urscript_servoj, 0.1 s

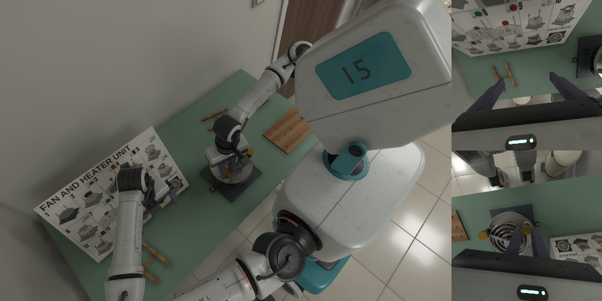R joints 106 -3 -101 92 -74 78 -71, 354 90 979, 0 0 -100, 29 96 0, 24. L joints 113 75 -109 114 -83 91 39, 391 363 999, 0 0 -100, 0 -100 0, 124. Torso joints 390. Camera 59 388 1809, 37 -37 -85, -71 -71 0
servoj([1.8477, -0.0589, -1.7637, 1.6116, -1.2974, 1.3611, -1.2374]) # right
rq_move(207) # right
servoj([1.9779, 1.3048, -1.8939, 1.9956, -1.4463, 1.5917, 0.6798]) # left
rq_move(7) # left
set_torso([0.390])

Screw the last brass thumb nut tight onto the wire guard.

servoj([1.8812, -0.0706, -1.7983, 1.6054, -1.2594, 1.3250, -0.7620]) # right
rq_move(255) # right
servoj([1.9781, 1.3049, -1.8937, 1.9937, -1.4456, 1.5921, 0.6779]) # left
